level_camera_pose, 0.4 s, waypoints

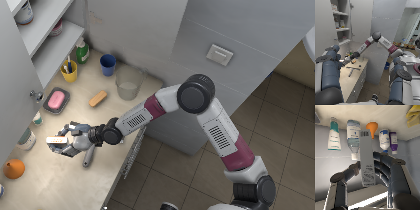R -201 1175 342, -85 53 -5, 5 0 -100, 22, tips 0 -20 144, 23 19 146, 0 19 147, -23 19 146. L 65 773 -100, 9 7 99, 100 0 -9, 126, tips 0 76 145, 23 -74 147, 0 -74 147, -23 -74 147. Camera 1423, 12 91 39, 99 -13 0
R450794336415553495505500400022t500500500i500500500m500500500r500500500 L516693225509507599600500491126t500500500i500500500m500500500r500500500

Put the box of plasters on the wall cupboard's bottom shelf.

R459762360423553535458500409007t500507497i500496499m500496499r500496499
